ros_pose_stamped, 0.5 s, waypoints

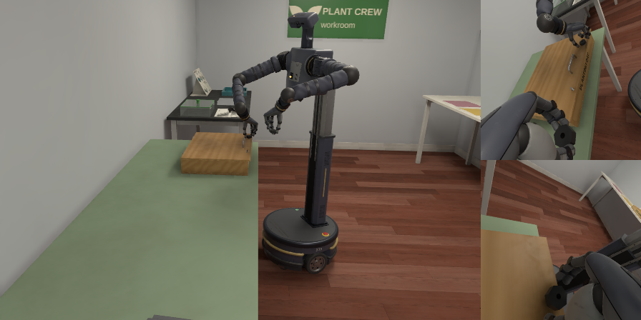R 370 -103 919, 0 1 -100, -90 -44 0, 52, tips 15 13 124, 23 80 125, 6 81 125, -10 41 66, -22 39 59. L 439 384 1082, 0 0 -100, -27 96 0, 26, tips 16 -25 124, 24 -66 125, 7 -66 125, -10 -43 56, -22 -42 51. Base. Camera 1305 2095 1588, -35 -88 -33, -93 37 2
right_pose: {position: {x: 0.3702, y: -0.1027, z: 0.9193}, orientation: {x: -0.848, y: 0.529, z: 0.001, w: 0.003}}
right_gripper: {position: 0.0522}
right_thumb: {thumb_x: 0.0149, thumb_y: 0.0133, thumb_z: 0.1241}
right_index: {index_x: 0.0234, index_y: 0.0804, index_z: 0.1253}
right_middle: {middle_x: 0.0064, middle_y: 0.0806, middle_z: 0.1254}
right_ring: {ring_x: -0.0100, ring_y: 0.0406, ring_z: 0.0663}
right_little: {little_x: -0.0217, little_y: 0.0388, little_z: 0.0593}
left_pose: {position: {x: 0.4386, y: 0.3836, z: 1.0825}, orientation: {x: 0.135, y: -0.991, z: 0.001, w: 0.000}}
left_gripper: {position: 0.0257}
left_thumb: {thumb_x: 0.0159, thumb_y: -0.0254, thumb_z: 0.1243}
left_index: {index_x: 0.0235, index_y: -0.0658, index_z: 0.1250}
left_middle: {middle_x: 0.0069, middle_y: -0.0664, middle_z: 0.1247}
left_ring: {ring_x: -0.0097, ring_y: -0.0428, ring_z: 0.0555}
left_little: {little_x: -0.0217, little_y: -0.0415, little_z: 0.0506}
base: {forward: 0.0000, left: 0.0000, turn_left: 0.000}

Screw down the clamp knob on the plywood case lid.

right_pose: {position: {x: 0.3700, y: -0.1026, z: 0.9189}, orientation: {x: -0.847, y: 0.531, z: 0.001, w: 0.003}}
right_gripper: {position: 0.0214}
right_thumb: {thumb_x: 0.0149, thumb_y: 0.0285, thumb_z: 0.1242}
right_index: {index_x: 0.0235, index_y: 0.0647, index_z: 0.1254}
right_middle: {middle_x: 0.0064, middle_y: 0.0649, middle_z: 0.1255}
right_ring: {ring_x: -0.0101, ring_y: 0.0406, ring_z: 0.0658}
right_little: {little_x: -0.0215, little_y: 0.0388, little_z: 0.0593}
left_pose: {position: {x: 0.4386, y: 0.3834, z: 1.0827}, orientation: {x: 0.135, y: -0.991, z: 0.001, w: 0.000}}
left_gripper: {position: 0.0106}
left_thumb: {thumb_x: 0.0159, thumb_y: -0.0464, thumb_z: 0.1173}
left_index: {index_x: 0.0221, index_y: -0.0581, index_z: 0.1229}
left_middle: {middle_x: 0.0057, middle_y: -0.0548, middle_z: 0.1201}
left_ring: {ring_x: -0.0099, ring_y: -0.0430, ring_z: 0.0552}
left_little: {little_x: -0.0209, little_y: -0.0408, little_z: 0.0513}
